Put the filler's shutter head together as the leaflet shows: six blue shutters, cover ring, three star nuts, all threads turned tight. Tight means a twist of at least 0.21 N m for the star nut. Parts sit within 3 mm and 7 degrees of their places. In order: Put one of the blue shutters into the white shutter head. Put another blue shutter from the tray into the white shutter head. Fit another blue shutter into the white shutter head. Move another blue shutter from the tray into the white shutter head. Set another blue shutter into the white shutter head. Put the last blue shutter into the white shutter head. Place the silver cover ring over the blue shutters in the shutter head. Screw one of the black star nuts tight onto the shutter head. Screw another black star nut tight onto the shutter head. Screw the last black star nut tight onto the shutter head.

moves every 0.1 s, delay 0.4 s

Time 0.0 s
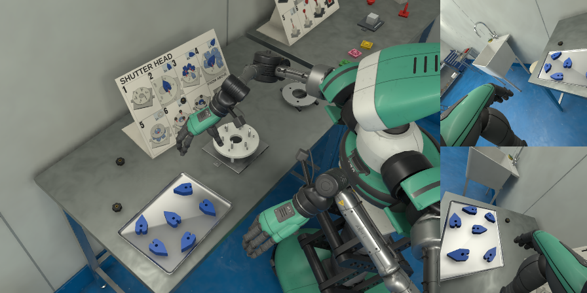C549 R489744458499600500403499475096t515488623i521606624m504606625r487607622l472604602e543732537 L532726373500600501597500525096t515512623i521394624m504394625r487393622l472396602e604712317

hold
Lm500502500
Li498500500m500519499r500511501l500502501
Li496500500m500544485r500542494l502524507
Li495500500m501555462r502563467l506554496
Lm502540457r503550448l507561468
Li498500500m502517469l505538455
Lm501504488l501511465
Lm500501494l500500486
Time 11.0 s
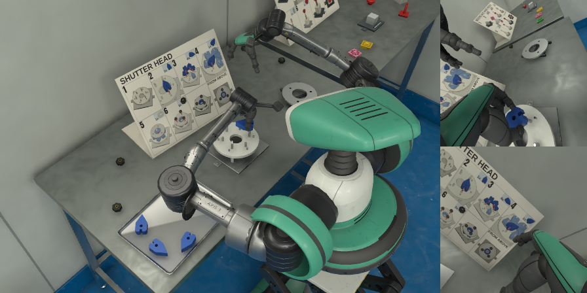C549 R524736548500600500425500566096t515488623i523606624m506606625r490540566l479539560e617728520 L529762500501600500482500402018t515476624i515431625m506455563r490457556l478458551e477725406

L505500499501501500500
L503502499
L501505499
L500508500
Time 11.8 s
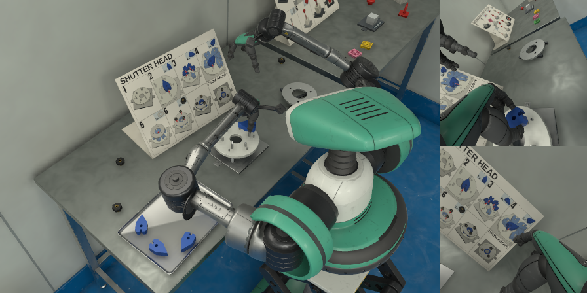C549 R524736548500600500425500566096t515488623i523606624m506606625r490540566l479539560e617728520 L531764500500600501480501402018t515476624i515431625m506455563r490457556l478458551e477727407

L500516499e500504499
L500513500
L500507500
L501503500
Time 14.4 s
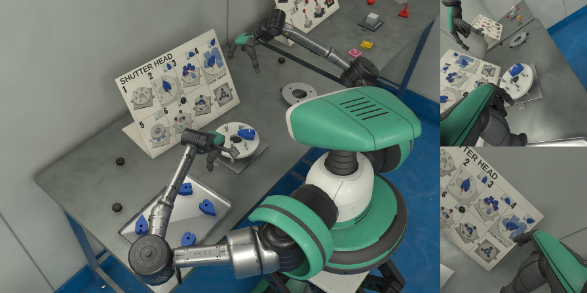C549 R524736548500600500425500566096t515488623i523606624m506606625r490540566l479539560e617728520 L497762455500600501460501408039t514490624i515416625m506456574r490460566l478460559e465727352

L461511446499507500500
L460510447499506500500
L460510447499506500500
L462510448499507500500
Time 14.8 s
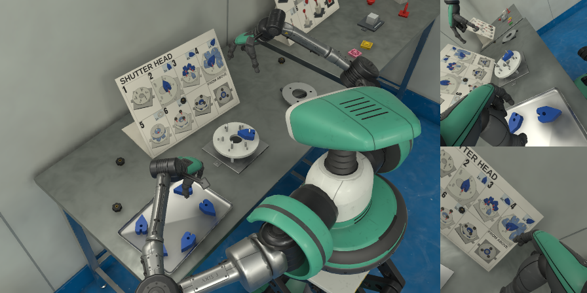C549 R524736548500600500425500566096t515488623i523606624m506606625r490540566l479539560e617728520 L480766433500600500452500412039t514490624i515416625m506456574r490460566l479461560e473725330

L468511455499506500500
L475513464499505500500
L484516477
L491515488499502500500
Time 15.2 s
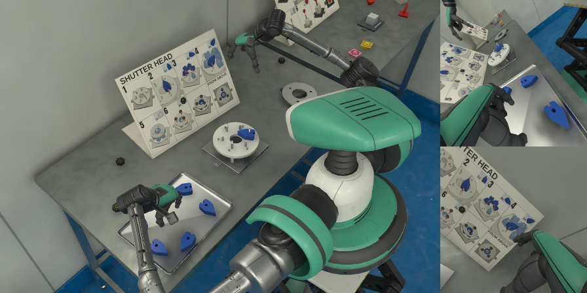C549 R524736548500600500425500566096t515488623i523606624m506606625r490540566l479539560e617728520 L464770412500600501444500417039t514490624i515416625m506456574r490460566l479461560e481721317

L496510495
L499503499499500500500
L501500500
hold
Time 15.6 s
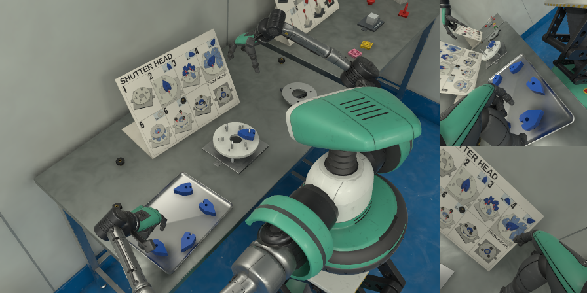C549 R524736548500600500425500566096t515488623i523606624m506606625r490540566l479539560e617728520 L456776401500600500440500420039t514490624i515416625m506456574r490460566l479461560e484720315

L500500500
hold
L501503501t500494500i500505500
L504508502t500489500i500511500
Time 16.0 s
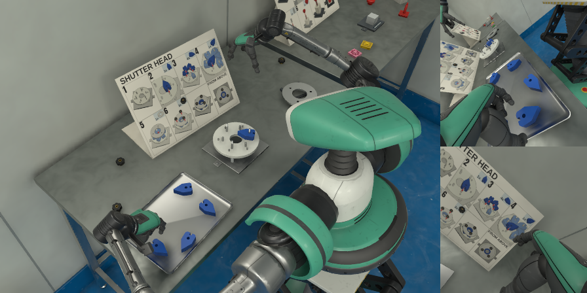C549 R524736548500600500425500566096t515488623i523606624m506606625r490540566l479539560e617728520 L456777401500600499440499420039t514490624i515416625m506456574r490460566l479461560e483720315

L506514502501499500500t500488500i500512500
L504517501t500490500i500512500
L502515500t501491500i501513500
L500509500t500491500i500506500
L500505500t501500500
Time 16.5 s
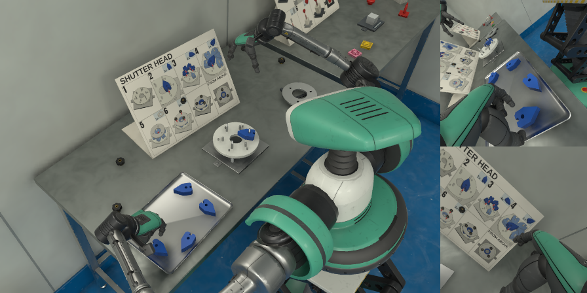C549 R524736548500600500425500566096t515488623i523606624m506606625r490540566l479539560e617728520 L457780401500600500441500420025t515481624i515426626m506456574r490460566l479461560e483721315

Lt501494498i501508497m500500499r500500499l500499499
Lt501489497i502513496m500500497r500500497l500500497
Lt501486497i502514496l501500497
Lt501485497m500500497r500500497l501500497
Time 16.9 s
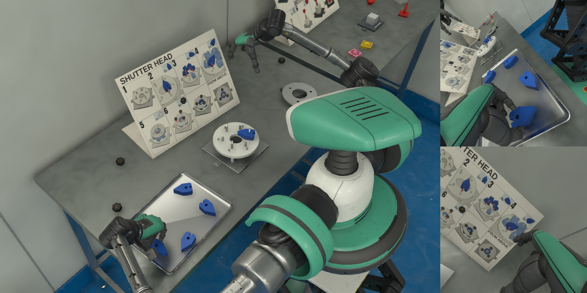C549 R524736548500600500425500566096t515488623i523606624m506606625r490540566l479539560e617728520 L457784401500600500441500419019t514478625i515431626m506456574r490460566l479461560e483721315

Lm500500497r500500497l501499497
Lm500500497r500500497
Lm500500497r500500497l500500498
Lm500500497r500500497l500500498
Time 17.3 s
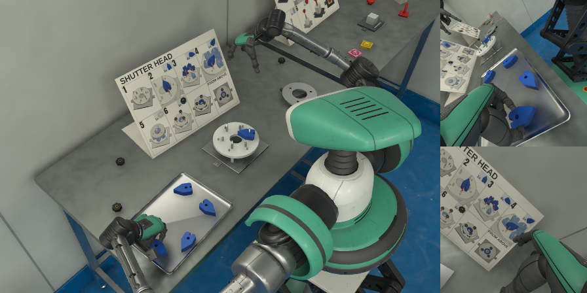C549 R524736548500600500425500566096t515488623i523606624m506606625r490540566l479539560e617728520 L457785402500600500441500419018t515478624i515433625m507456571r490460563l479461557e483721315

L500495500
L500484500m500500497r499499498l500499498
L504474508500496500500
L513468520500490500500
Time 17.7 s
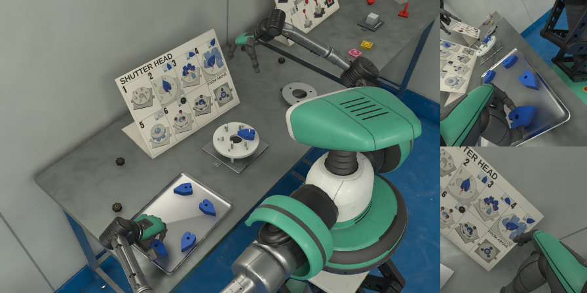C549 R524736548500600500425500566096t515488623i523606624m506606625r490540566l479539560e617728520 L457785402500600500441500419018t515478624i515433625m507456567r491460559l479460553e483721315

L522470534500482500500m500499498r500499499l500499499
L530477546500476500500
L535484554501473500500
L537487557501472500500r500498499
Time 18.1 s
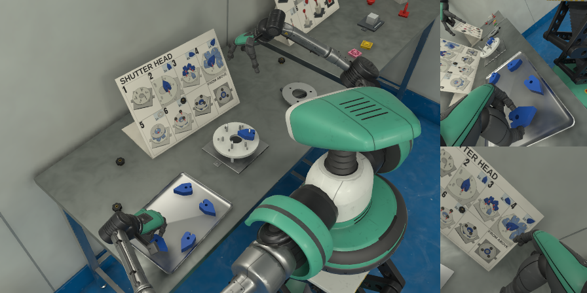C549 R524736548500600500425500566096t515488623i523606624m506606625r490540566l479539560e617728520 L460776405500600500446500416018t515478624i515433625m507456564r490459557l479459552e484720314

L537488557501472500500e475511534
L537488557501472500500
L537487557501472501500
L538487557501471500500
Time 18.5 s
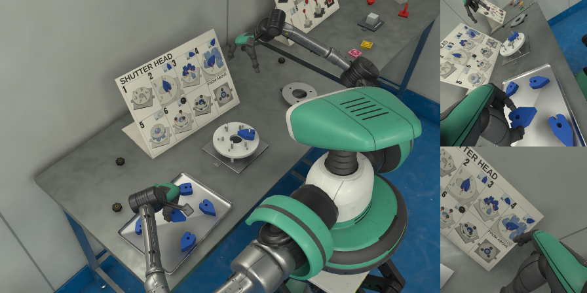C549 R524736548500600500425500566096t515488623i523606624m506606625r490540566l479539560e617728520 L473768425500600499480499402019t515478624i515433625m507455562r490458556l478458551e479723320

L538488557501471500500
L538488557501471500500
L538489557501472501500e500497598
L538491557500472501500e513492598
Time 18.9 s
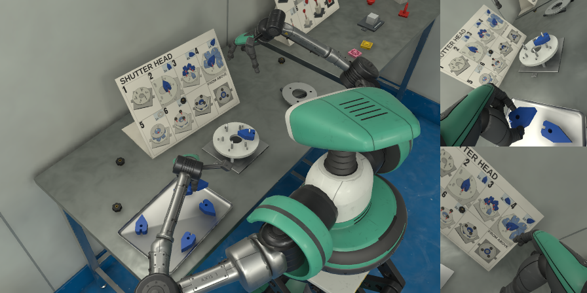C549 R524736548500600500425500566096t515488623i523606624m506606625r490540566l479539560e617728520 L489764448500600499519499402019t515478624i515433625m507455562r490457556l478458551e467728344

L535494552500474501500e523492587
L531499543500477500500e528495570
L522504532500483500500
L514509520500490500500e516498528
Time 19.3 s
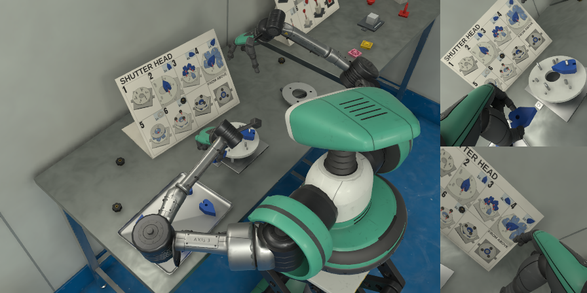C549 R524736548500600500425500566096t515488623i523606624m506606625r490540566l479539560e617728520 L504759471500600500556500417019t515478624i515433625m507455562r490457556l478458551e467728384

L507509510501495500500e508497513
L502505503e502497504
hold
hold
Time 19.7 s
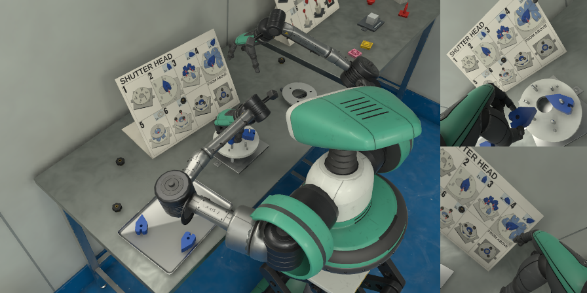C549 R524736548500600500425500566096t515488623i523606624m506606625r490540566l479539560e617728520 L514761486500600499575499434019t515478624i515433625m507455562r490457556l478458551e477726406

hold
hold
L499500499504500497500
L497500498508500495500
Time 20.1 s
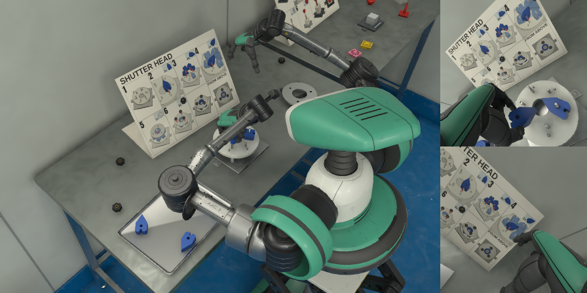C549 R524736548500600500425500566096t515488623i523606624m506606625r490540566l479539560e617728520 L515762486500600500576500435019t515478624i515433625m507455562r490457556l478458551e477725407

L496500498508500494500
L497500498507500494500
L499501499
L500504500
L501507500
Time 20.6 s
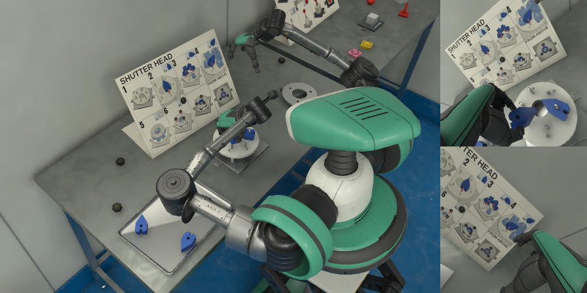C549 R524736548500600500425500566096t515488623i523606624m506606625r490540566l479539560e617728520 L514762486505600507576501435019t515478624i515433625m507455562r490457556l478458551e474728402

L500510500
L500513499
L500515499
L500516499
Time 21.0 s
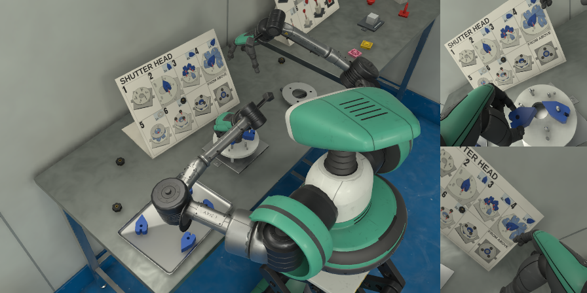C549 R524736548500600500425500566096t515488623i523606624m506606625r490540566l479539560e617728520 L514763486509599512576501435019t515478624i515433625m507455562r490457556l478458551e473730400

L500516500
L500512500
L500508500
hold
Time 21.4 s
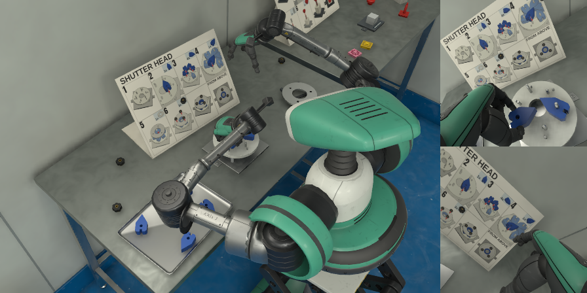C549 R524736548500600500425500566096t515488623i523606624m506606625r490540566l479539560e617728520 L514769486509599511576500435019t515478624i515433625m507455562r490457556l478458551e474733399

hold
hold
Lt500489498i501510498
L500500500t500496499i500503499
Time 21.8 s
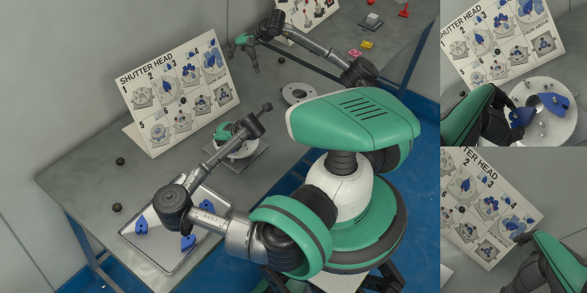C549 R524736548500600500425500566096t515488623i523606624m506606625r490540566l479539560e617728520 L514773486509599512576501435019t515478624i515433625m507455562r490457556l478458551e474735399

L500499500t500501500i500499500
L500497500t500501500i500499500
L500488500t500502500i500498500e499491501
L499477499500502500500t500502500i500498500
L491467497500510501500t500505500i500493500m500501502r500501501l500501501
L479466494499521501500t500510500i500488500m500501506r500501502l501503503
L461479489498532502500t500510500i500488500m500500507r500502506l500502505
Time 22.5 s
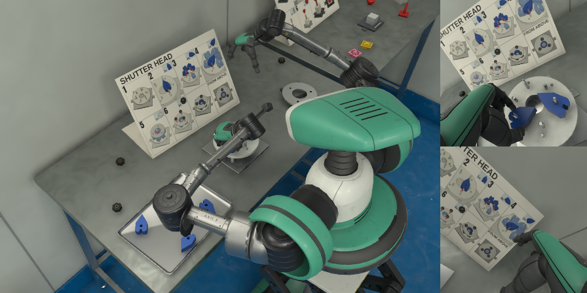C549 R524736548500600500425500566096t515488623i523606624m506606625r490540566l479539560e617728520 L514773486509599511576500435022t514480624i515431625m507455562r490457556l478458551e474734399

L449496482497539503500t501506500m500500506r500501504
L457511467498542503500m500500506l500500502
L473518453499543503500r500502503l501500502
L489519444500543504500r500502503
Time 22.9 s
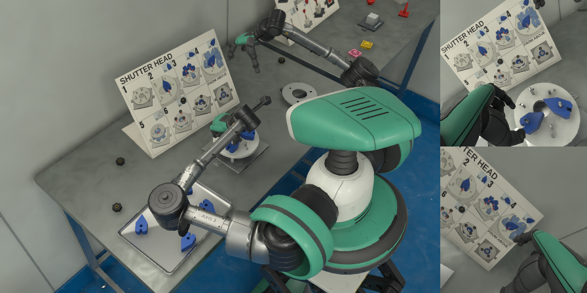C549 R524736548500600500425500566096t515488623i523606624m506606625r490540566l479539560e617728520 L508760485510599509561501421033t514487624i515421625m507456566r490458558l479461553e468728389

L497517440500543504500r500501503
L501515438500543504500l500500502
L502516439500543503500m500500501r500499501e510496451
L502516447500538502500r500499501l500500502
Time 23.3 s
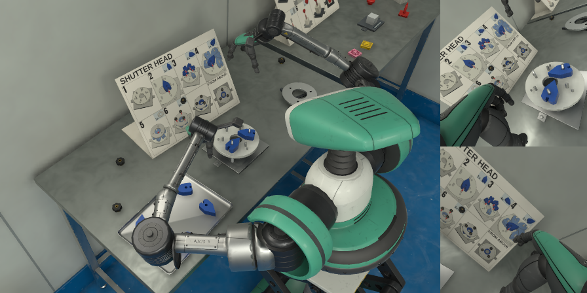C549 R524736548500600500425500566096t515488623i523606624m506606625r490540566l479539560e617728520 L493765467507600501499501400040t515491624i515416625m507456573r490461563l479461557e465731362

L502517458500531502500r500499501
L501518473500521501500
L501518485499512500500
L501512494
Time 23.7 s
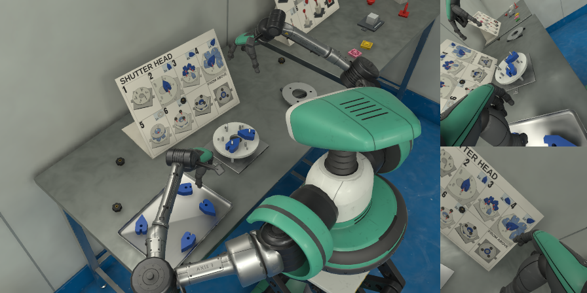C549 R524736548500600500425500566096t515488623i523606624m506606625r490540566l479539560e617728520 L492771445501600500449501414040t515491624i515416625m507456574r490460565l479461559e468730341

L501504498499502500500
hold
hold
L501505500t500497500i501503500
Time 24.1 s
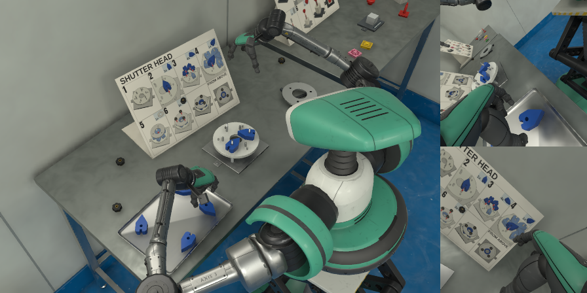C549 R524736548500600500425500566096t515488623i523606624m506606625r490540566l479539560e617728520 L493778435500600501429501430040t515491624i515416625m507456574r490460566l479461560e470731337

L502511500t500492500i501509500
L502515500t499488500i500512500
L501515500t500489500i500512500
L500511500t500490500i500512500
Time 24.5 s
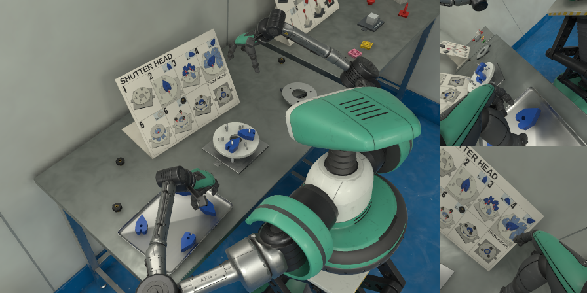C549 R524736548500600500425500566096t515488623i523606624m506606625r490540566l479539560e617728520 L493778435500600500428500431040t515491624i515417625m507456574r490460566l479461560e470732337

L500506499499499501500t500491500i500510500
Lt500501500i500502500
L500501499500500500500t500496499i501507498m500500498r500500499l500500499
Lt501490497i502512496m500500497r500500497l501500497
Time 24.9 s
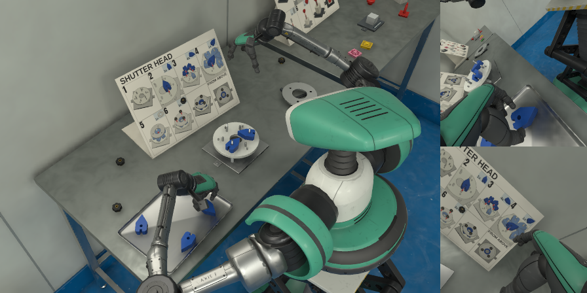C549 R524736548500600500425500566096t515488623i523606624m506606625r490540566l479539560e617728520 L493784435500600500428500431021t515479624i515430625m507456574r490460566l479461560e470734338

Lt502487497i502512496m500500497
Lt502485497i502514497m500500497r500500497l501499497
Lm500500497r500500497l500500497
Lm500500497
